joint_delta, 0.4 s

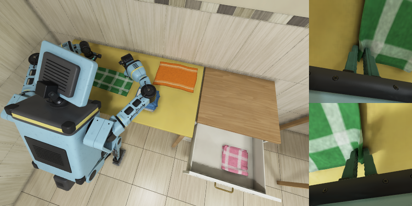R joints 123 31 -86 84 -90 94 -34, 586 -176 834, -3 -1 -100, 100 -6 -3, 14. L joints 129 28 -98 77 98 -88 -43, 606 172 834, -4 0 -100, -100 1 4, 13. Torso joints 299. Base. Camera -12 -561 1787, 41 13 -90, 29 -96 -1

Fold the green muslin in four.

R497508499516499498508493 L498508499517497504509493 B500500500
